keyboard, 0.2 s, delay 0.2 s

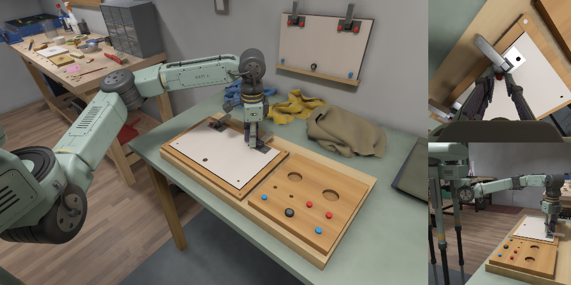R 74 492 632, -1 100 1, 1 1 -100, 22. Base. Camera 571, -6 62 79, 100 10 0

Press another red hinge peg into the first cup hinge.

> d8 r16 s18 e7 z3
